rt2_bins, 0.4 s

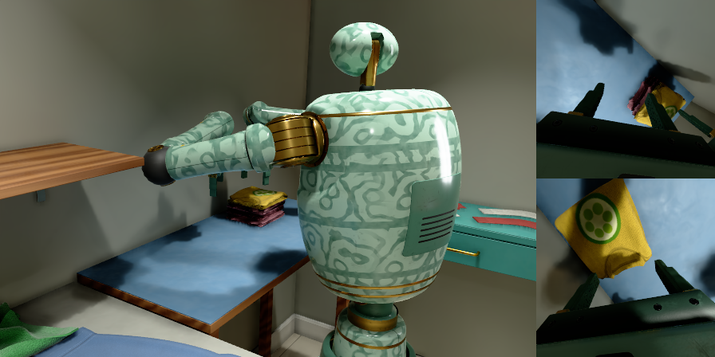R 558 -26 156, 1 0 -100, -99 -12 -1, 95. L 524 143 163, 30 -18 -94, 64 -69 34, 70. Base. Camera -727 926 566, 76 -60 -25, -61 -79 4

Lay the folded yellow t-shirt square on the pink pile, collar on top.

0 117 118 141 128 128 87 24 128 128 128 128 128 128 93 128 128 128
